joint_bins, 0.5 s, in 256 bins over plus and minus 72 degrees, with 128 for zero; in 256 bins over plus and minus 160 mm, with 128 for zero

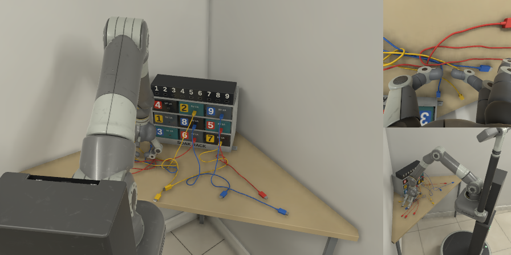R joints -2 54 6 94 -10 35 -94, 642 90 26, 3 8 -100, -3 100 8, 15, tips 0 -21 158, 30 121 160, 0 18 160, -30 124 157. Torso joints 812. Base. Camera -419 -239 955, 80 10 -59, 12 -99 -1

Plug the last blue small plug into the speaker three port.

125 117 124 129 128 139 127 25 128 128 128 128 127 129 128 128 128 128 128 128 128 128 128 128
